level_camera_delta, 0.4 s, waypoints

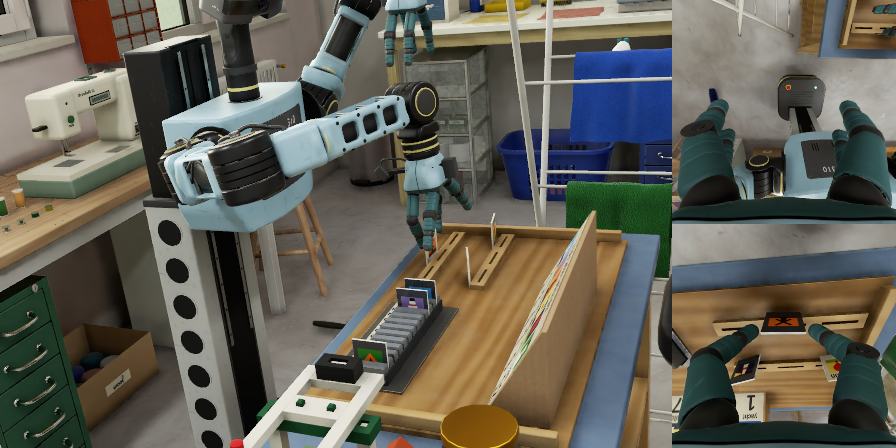R 114 497 1255, 12 99 -7, 47 0 88, 51, tips 19 -34 131, 19 33 132, -19 92 115, -19 -92 115. L 115 250 1585, 0 100 0, -41 0 -91, 112, tips 19 66 131, 19 -66 131, -19 -66 131, -19 66 131. Base. Camera 560, -4 35 94, 99 12 0

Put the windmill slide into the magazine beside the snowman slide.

R500503499500500500501t500500500i500500500m500499501r500501501 L500500500500500500500 B500500500
